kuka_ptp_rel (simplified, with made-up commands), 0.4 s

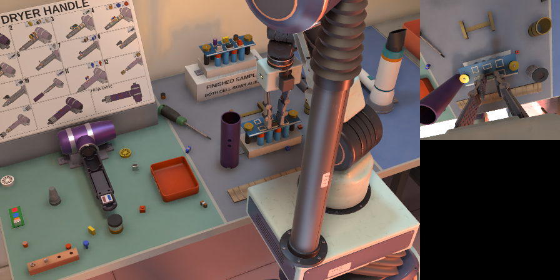R joints -22 27 -35 131 31 29 -37, 382 -55 101, 1 0 -100, -1 -100 0, 23. Torso joints 345. Base. Camera -633 562 1125, 67 -29 -68, -39 -92 0

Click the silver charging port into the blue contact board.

PTP_REL {A1 -3.35, A2 -3.68, A3 -3.40, A4 -0.39, A5 -5.01, A6 3.42, A7 2.71}
GRIP(23.2)
